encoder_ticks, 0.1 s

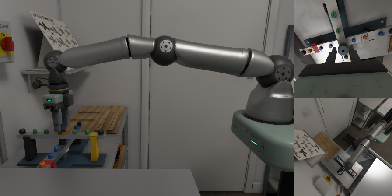R joints 4 75 19 29 -19 78 -165, 775 13 137, 0 0 -100, -16 -99 0, 41. Torso joints 505. Base. Camera 477 710 403, -1 -97 -23, -100 0 1
2090,2898,2267,2377,1834,2935,168,41,505,0,0,2048

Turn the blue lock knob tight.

2088,2904,2267,2365,1834,2941,166,35,505,0,0,2048
